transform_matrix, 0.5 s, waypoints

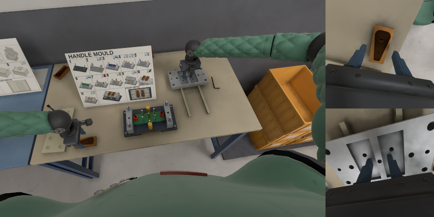R 767 -267 894, 0 0 -100, 3 -100 0, 35. L 444 337 902, 0 0 -100, -100 -2 0, 62. Base. Head -9 60. Camera 130 -9 1655, 49 -8 -87, -15 -99 0
right matrix: 0.999 0.034 0.001 0.767 0.034 -0.999 0.001 -0.267 0.001 -0.001 -1.000 0.894; gripper: 0.035
left matrix: 0.022 -1.000 0.004 0.444 -1.000 -0.022 0.002 0.337 -0.002 -0.004 -1.000 0.902; gripper: 0.062
base: 0.000 0.000 0.000
head: -0.154 1.041

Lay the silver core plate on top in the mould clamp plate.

right matrix: 0.999 0.035 0.001 0.767 0.035 -0.999 0.001 -0.267 0.001 -0.001 -1.000 0.894; gripper: 0.000
left matrix: 0.022 -1.000 0.003 0.444 -1.000 -0.022 0.002 0.337 -0.002 -0.003 -1.000 0.902
head: -0.153 1.040
